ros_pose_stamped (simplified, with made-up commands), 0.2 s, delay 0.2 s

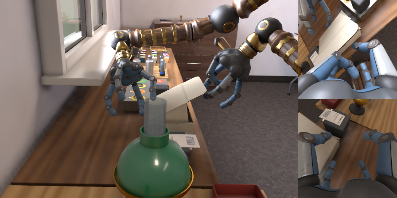R 682 76 122, -42 65 -63, 89 15 -44, 133, tips 0 -77 179, 77 0 179, 0 76 179, -77 0 179. L 447 -63 155, 62 7 -78, 23 -97 10, 50, tips 0 35 178, -26 0 113, 0 -35 179, -87 0 179. Base. Camera 367 916 494, 27 -89 -37, -95 -30 2
right_pose: {position: {x: 0.6818, y: 0.0757, z: 0.1222}, orientation: {x: -0.645, y: -0.631, z: -0.085, w: 0.422}}
right_gripper: {position: 0.1334}
right_thumb: {thumb_x: 0.0000, thumb_y: -0.0766, thumb_z: 0.1791}
right_index: {index_x: 0.0765, index_y: 0.0001, index_z: 0.1792}
right_middle: {middle_x: -0.0001, middle_y: 0.0764, middle_z: 0.1792}
right_ring: {ring_x: -0.0769, ring_y: 0.0000, ring_z: 0.1790}
left_pose: {position: {x: 0.4468, y: -0.0627, z: 0.1550}, orientation: {x: 0.936, y: 0.126, z: 0.330, w: 0.007}}
left_gripper: {position: 0.0500}
left_thumb: {thumb_x: 0.0000, thumb_y: 0.0350, thumb_z: 0.1785}
left_index: {index_x: -0.0256, index_y: 0.0000, index_z: 0.1131}
left_middle: {middle_x: 0.0000, middle_y: -0.0346, middle_z: 0.1788}
left_ring: {ring_x: -0.0870, ring_y: 0.0000, ring_z: 0.1787}
base: {forward: 0.0000, left: 0.0000, turn_left: 0.000}

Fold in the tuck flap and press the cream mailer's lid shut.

right_pose: {position: {x: 0.6717, y: 0.0717, z: 0.1175}, orientation: {x: -0.645, y: -0.631, z: -0.085, w: 0.422}}
right_gripper: {position: 0.1341}
right_thumb: {thumb_x: 0.0000, thumb_y: -0.0769, thumb_z: 0.1792}
right_index: {index_x: 0.0769, index_y: 0.0001, index_z: 0.1792}
right_middle: {middle_x: -0.0001, middle_y: 0.0768, middle_z: 0.1792}
right_ring: {ring_x: -0.0773, ring_y: 0.0000, ring_z: 0.1790}
left_pose: {position: {x: 0.4734, y: -0.0538, z: 0.1439}, orientation: {x: 0.936, y: 0.126, z: 0.330, w: 0.008}}
left_gripper: {position: 0.0505}
left_thumb: {thumb_x: 0.0000, thumb_y: 0.0352, thumb_z: 0.1785}
left_index: {index_x: -0.0255, index_y: 0.0000, index_z: 0.1130}
left_middle: {middle_x: 0.0002, middle_y: -0.0343, middle_z: 0.1784}
left_ring: {ring_x: -0.0872, ring_y: 0.0000, ring_z: 0.1783}
base: {forward: -0.0001, left: 0.0000, turn_left: 0.000}
